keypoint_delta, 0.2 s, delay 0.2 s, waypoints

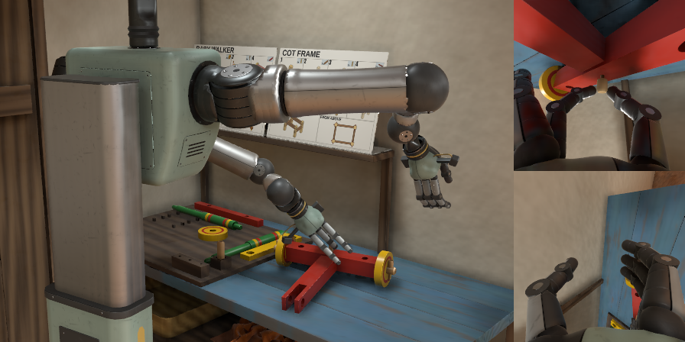R 477 429 1607, 55 76 35, -44 62 -65, 65, tips 0 -42 145, 23 41 147, 0 41 147, -23 41 147. L 217 632 1774, 65 72 23, -26 -7 96, 15, tips 0 20 143, 23 -96 134, 0 -12 143, -23 -98 133. Base. Camera 731, 0 23 97, 100 0 0

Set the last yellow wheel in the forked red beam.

R500500500501496503497502497t500500500i500501500r500500500 L484461495496499518505502483t500506503i500494495m500487504r500495495 B500500500
